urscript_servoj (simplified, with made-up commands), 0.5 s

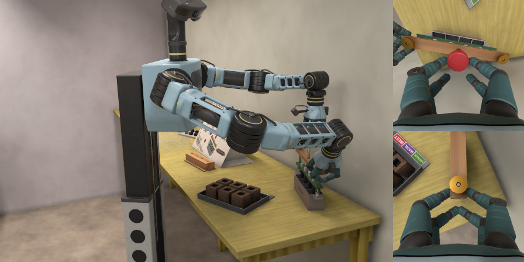R joints 66 29 -75 67 -77 70 -162, 547 -70 149, -9 56 -82, 99 17 0, 21, tips 18 -18 130, 19 19 130, -19 5 125, -19 -5 125. L joints 79 21 -76 77 -103 97 162, 539 82 233, 0 0 -100, -32 95 0, 36, tips 19 25 131, 19 -26 132, -19 -24 131, -19 24 131. Torso joints 831. Base. Camera 349 -1328 622, -17 96 -24, 99 17 -4
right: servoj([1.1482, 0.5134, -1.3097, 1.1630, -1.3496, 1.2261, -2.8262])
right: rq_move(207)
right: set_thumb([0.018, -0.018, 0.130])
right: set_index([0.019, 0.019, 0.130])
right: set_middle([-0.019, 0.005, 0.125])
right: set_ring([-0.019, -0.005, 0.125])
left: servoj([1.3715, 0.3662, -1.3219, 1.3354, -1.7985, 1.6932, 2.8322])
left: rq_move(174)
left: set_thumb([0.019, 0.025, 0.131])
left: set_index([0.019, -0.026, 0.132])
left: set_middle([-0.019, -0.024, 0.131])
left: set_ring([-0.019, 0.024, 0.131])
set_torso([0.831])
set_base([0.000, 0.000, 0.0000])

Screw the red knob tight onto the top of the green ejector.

right: servoj([1.1479, 0.5157, -1.3096, 1.1674, -1.3505, 1.2251, -2.8260])
right: rq_move(240)
right: set_thumb([0.018, 0.012, 0.115])
right: set_index([0.020, -0.027, 0.094])
right: set_middle([-0.019, -0.024, 0.102])
right: set_ring([-0.019, 0.024, 0.102])
left: servoj([1.4078, 0.3340, -1.3785, 1.3313, -1.7602, 1.6579, 1.8130])
left: rq_move(220)
left: set_thumb([0.019, -0.006, 0.117])
left: set_index([0.019, 0.019, 0.106])
left: set_middle([-0.019, 0.016, 0.111])
left: set_ring([-0.019, -0.016, 0.111])
set_base([0.000, 0.000, -0.0002])
